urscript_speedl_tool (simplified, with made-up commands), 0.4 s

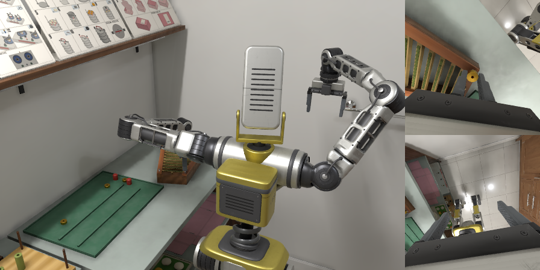R 462 526 1340, 0 100 0, 90 0 -44, 110. L -91 870 1524, 0 100 1, 6 1 -100, 25. Base. Camera 960, 0 42 91, 100 1 0

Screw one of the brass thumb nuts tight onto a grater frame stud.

right: speedl(in_tool([0.000, 0.000, 0.000, 0.00, 0.00, 0.00]), a=5)
right: rq_move(0)
left: speedl(in_tool([0.000, 0.000, 0.019, 0.00, 0.00, 0.00]), a=5)
left: rq_move(255)
set_base([0.000, 0.000, 0.000])
